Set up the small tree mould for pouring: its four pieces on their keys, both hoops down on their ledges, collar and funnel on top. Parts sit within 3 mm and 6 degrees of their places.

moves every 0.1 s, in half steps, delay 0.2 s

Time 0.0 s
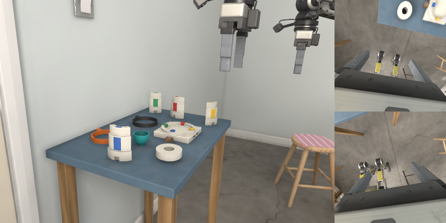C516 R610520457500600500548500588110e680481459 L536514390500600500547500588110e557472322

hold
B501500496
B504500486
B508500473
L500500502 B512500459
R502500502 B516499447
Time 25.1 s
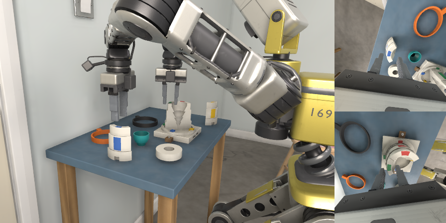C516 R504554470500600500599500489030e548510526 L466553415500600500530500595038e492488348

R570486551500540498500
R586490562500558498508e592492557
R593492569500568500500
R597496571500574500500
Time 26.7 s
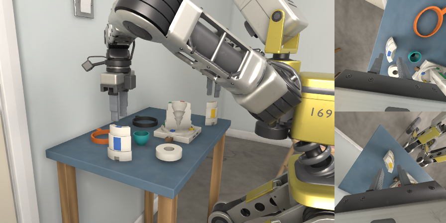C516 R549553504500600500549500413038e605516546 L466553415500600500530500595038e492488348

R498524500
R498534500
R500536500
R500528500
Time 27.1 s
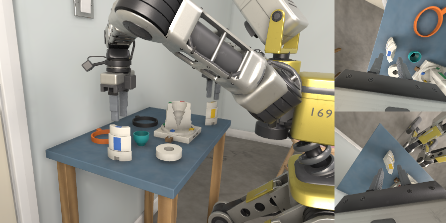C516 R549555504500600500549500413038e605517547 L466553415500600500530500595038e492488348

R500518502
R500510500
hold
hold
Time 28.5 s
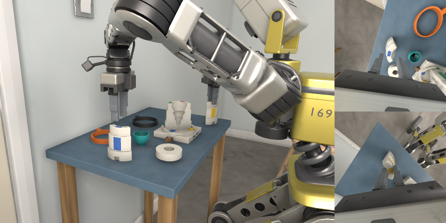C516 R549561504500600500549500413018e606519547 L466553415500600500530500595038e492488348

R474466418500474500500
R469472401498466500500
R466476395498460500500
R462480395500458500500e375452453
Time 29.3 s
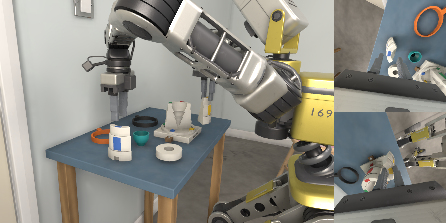C516 R536549469501600501582500442018e566503536 L466553415500600500530500595038e492488348

R440504500498490502500
R459504509
R479506509
R494510504
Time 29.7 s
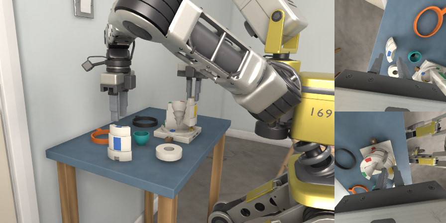C516 R523549464500600500588500452018e554503529 L466553415500600500530500595038e492488348

R500508500
R500506502
hold
hold
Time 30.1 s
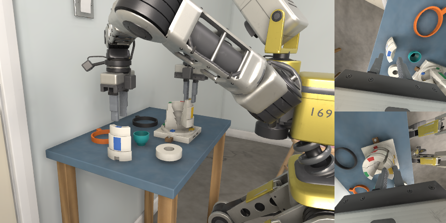C516 R521551465500600500588500452018e553504529 L466553415500600500530500595038e492488348

hold
R498504502
R494508506
R494510506
R498512502
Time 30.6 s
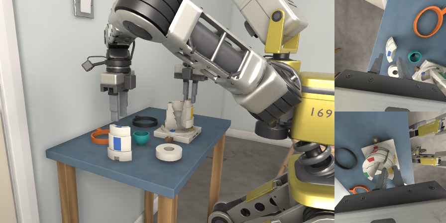C516 R521552465500600500588500452018e553505529 L466553415500600500530500595038e492488348

R500514500
R500516500
R500514500
R500512500
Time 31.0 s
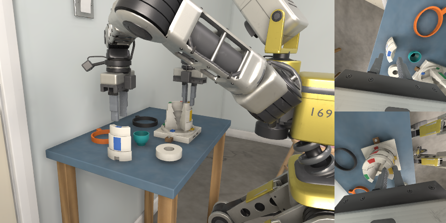C516 R520554466500600500588500452018e553507529 L466553415500600500530500595038e492488348

hold
hold
hold
R500504500500500498512
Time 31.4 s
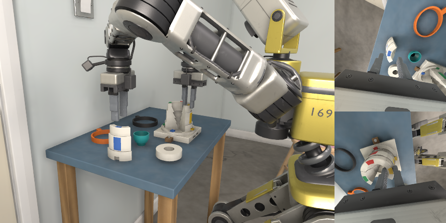C516 R520556465500600500588500452018e553508530 L466553415500600501530500595038e492488348

hold
hold
R500500500
R500494500 L498506500
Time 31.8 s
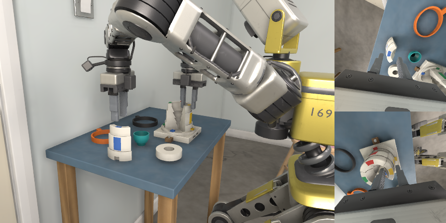C516 R520557466501600500588500452030e553508529 L466553415500600500530500595038e492488348

R500482500 L498516500
R491468507500498502500 L498528498
R479460518500494500500 L498536498e486526497
R459464537500482500510 L498534500e486528497
R438476558500468500500 L498526500e490520501
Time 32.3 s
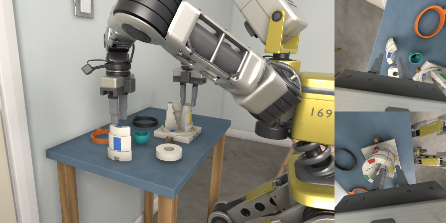C516 R519553466500600500588500452030e553506529 L466556415500600500530500596038e491489348

R422490573500458500500 L500514500500500500462
R416498578500450500500e496510500
R414506580500444500500
R414510580502440502500
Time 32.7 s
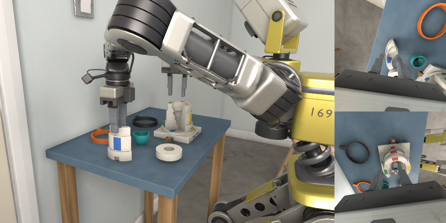C516 R507548477500600500596500472040e554507530 L466562415500600500530500595021e489493348

R414518580502440502500
R416524578500440502500
R418538574500442500500
R423554571502446500500
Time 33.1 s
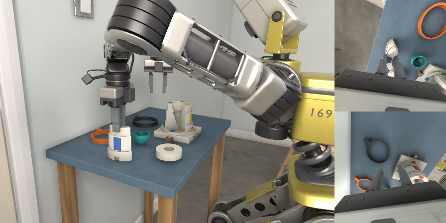C516 R489549494500600500599500514040e550510528 L466562415500600501530500595018e489493348

R433568559502456502500
R453578543500470502500
R470574526500484502500
R485556511502494502500
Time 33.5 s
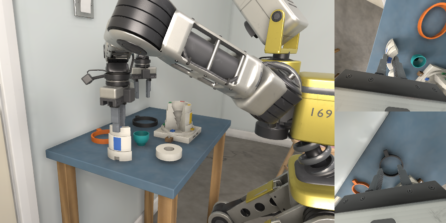C516 R473560509501600500587499550040e543516522 L466562415500600500530499595018e489493348

R494532504502498502500
hold
hold
R500500500
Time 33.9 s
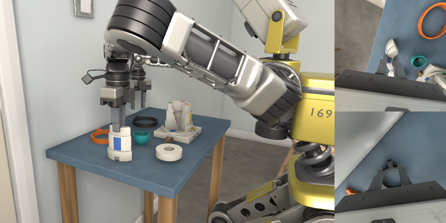C516 R469572513500600500583500556040e540521520 L466562415500600500530500595018e489493348

hold
L500492500
L500478502
L509458511
L522438524500504500500
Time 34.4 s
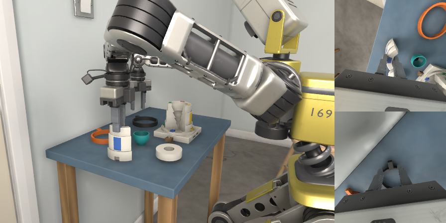C516 R469572513500600500583500556040e540521520 L466562415500600500530500595018e489493348

L543432545500506500500
L563446569500508500500e508458555
L578468584500510500500e507458573
L586486591500512500500e506468581
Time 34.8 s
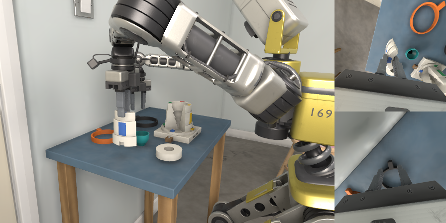C516 R469572513500600500583500556040e540521520 L471550420500600500532500595018e490489351

L587498593500512500500e506478587
L585504593500510500500e509484593
L584508588500508498500e513486593
L580510584500506498500e517492590
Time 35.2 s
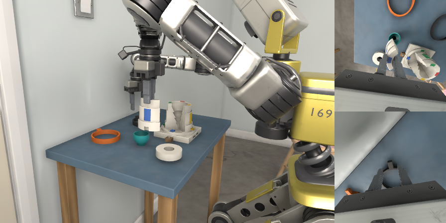C516 R469572513500600500583500556040e540521520 L488546439500600500540500592018e492481368

L565512569502504500500e519496576
L543512547e514500551
L522512526e506502527
L507512509e501504512
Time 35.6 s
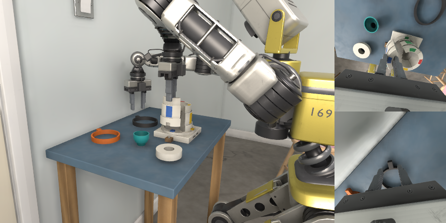C516 R469572513500600500583500556040e540521520 L505548457500600499544501590018e495479387

L500510500
L498506500
L498502500
L500502500
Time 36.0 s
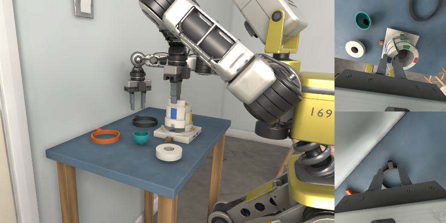C516 R469572513500600500583500556040e540521520 L508551460500600500544500590018e496480391

hold
hold
hold
L502500504
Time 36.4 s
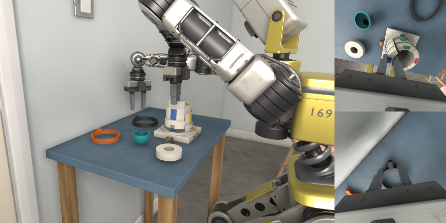C516 R469572513500600500583500556040e540521520 L508552460500600500544500590018e495480391

L505504508
L506508506502500500500
L502512502
L500514500
L500514500
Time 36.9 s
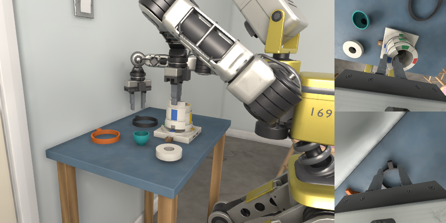C516 R469572513500600500583500556040e540521520 L509553462500600501544499590018e496480392

L500514500
L500512500
L500506500
hold
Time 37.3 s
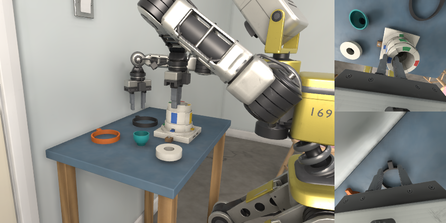C516 R469572513500600500583500556040e540521520 L509556462500600501544499590018e495482393

hold
L500504500498500500512
hold
L500502500500500500500
hold
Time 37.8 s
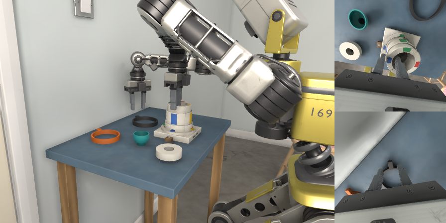C516 R469572513500600500583500556040e540521520 L508557462500600500544500590030e495482393

R500508500 L500490500
R500522500 L500478500
R500536500 L490470497500494500500
R500546498 L472468496500484500500
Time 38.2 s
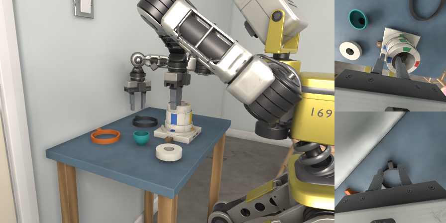C516 R469573513500600500583500556040e540522520 L509556462500600501544499590030e495482393

R500542500 L448480494500466500540e501492484
R500530500 L426498491500442500540e497496486
R500516500500498500460 L415514490500424500540e495502490
R500508500 L415524490500414500540e492508495
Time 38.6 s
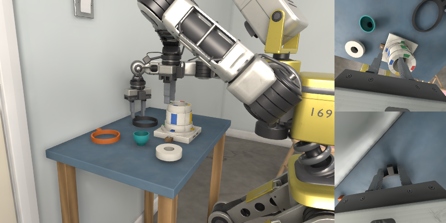C516 R469582513500600500583500556040e540526520 L501551461500600501527499596059e495480390

R500502500500500500500 L417528488498408500500e494510500
L419528488500408500500e494510506
L421528490500408500500
L423530490500408500500e483528507
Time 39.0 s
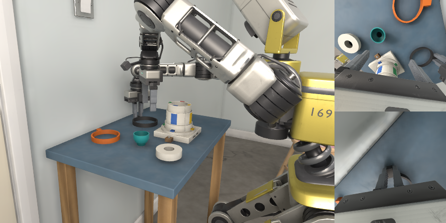C516 R469584512500600500582500557015e540527520 L482556458500600500463500593110e494481389

L421534490500408500500e472546504
L415536490500408500500e468556502
L413538490500416500500e471558506
L415540490498434502500e479556514
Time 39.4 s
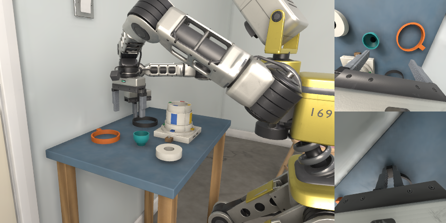C516 R469583512500600500582500557015e540527520 L465562456500600500412500548110e490488390

L430538491498460502500e483554511
L454532493500484502500e487540507
L474520496e492526503
L488508499e498510502
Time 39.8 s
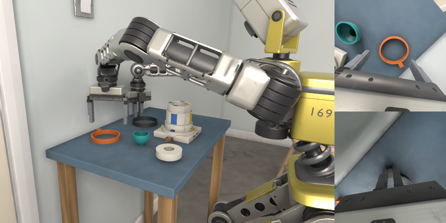C516 R469584512500600500582500557015e540527520 L449571453500600500400500508110e485500392

hold
L502500500500500500500
hold
R500492500
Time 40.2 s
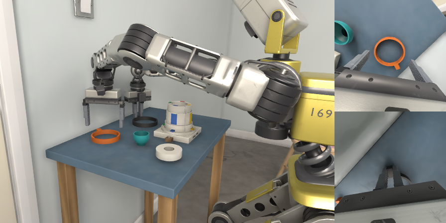C516 R469583512500600500582500557015e540527520 L446572453500600500400500508110e484504393

R500476500
R504450498500510500500
R512422495500526500500
R525402486500544500500
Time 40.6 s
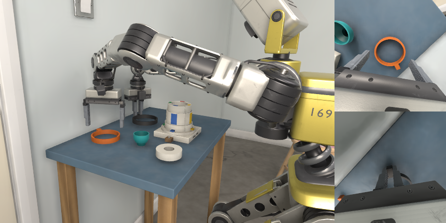C516 R469580512500600500583500556015e540526520 L447572453500600500400500508110e484503393

R544394473500560500500
R565402463500570498500
R584418452498578498500
R596438443498582498500e553466538
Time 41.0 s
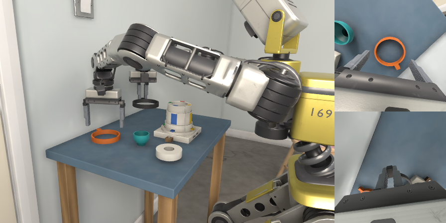C516 R476559508499600500597501523015e544517524 L447572453500600500400500508110e484503393

R605456440500584498500
R609468436500580498500
R611476434498576498500
R609484436498564500500
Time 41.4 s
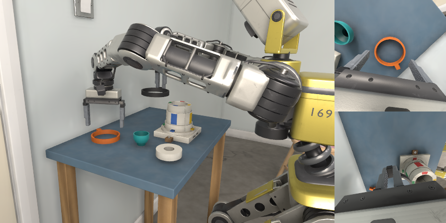C516 R497547496499600501593501464015e555509532 L447572453500600500400500508110e484503393

R605496442498546498500
R582508452498528498500e525488510
R550520470
R525524484
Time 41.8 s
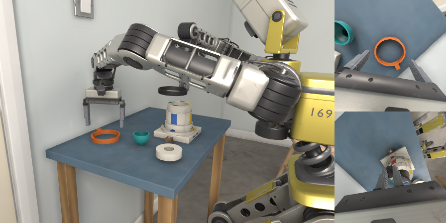C516 R519544484499600500571501430015e565506537 L447572453500600500400500508110e484503393

R509522493
R500514498
R500508500
R500504500
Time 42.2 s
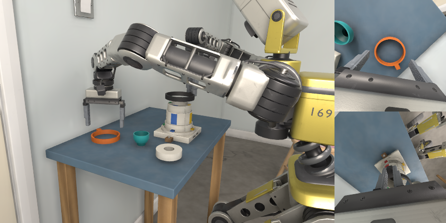C516 R524548481500600500569500428015e566506538 L447572453500600500400500508110e484503393

R500502500
hold
hold
R500508500
R500518502
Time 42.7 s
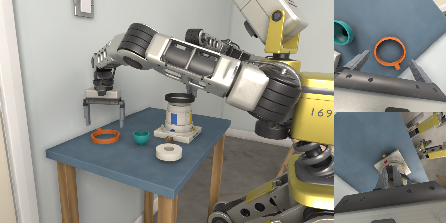C516 R524549481500600500569500428015e566507538 L447572453500600500400500508110e484503393

R500526502
R500530500
R500530498
R500528500
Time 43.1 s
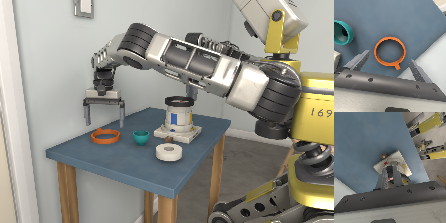C516 R524553481500600500569500428015e567509538 L447572453500600500400500508110e484503393

R500524500
R500522500
R500526500
R500530500
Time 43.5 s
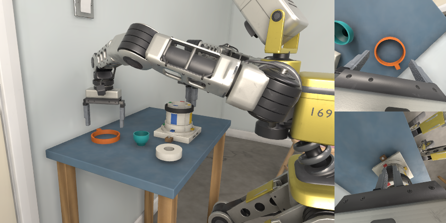C516 R524560481500600500569500428015e566512539 L447572453500600500400500508110e484503393

R500534500
R500534500
R500530500
R500522500
